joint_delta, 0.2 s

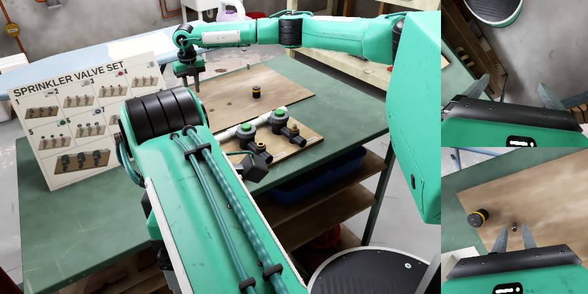R joints 78 49 -75 51 -99 88 59, 718 -550 47, 1 0 -100, -85 -53 -1, 31. L joints 104 59 -87 115 103 -101 58, 500 285 240, 0 0 -100, 0 100 0, 110. Torso joints 514. Base. Camera 387 548 629, 17 -78 -61, -98 -15 -8

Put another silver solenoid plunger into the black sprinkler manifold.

R493499500498500492499500 B500500500
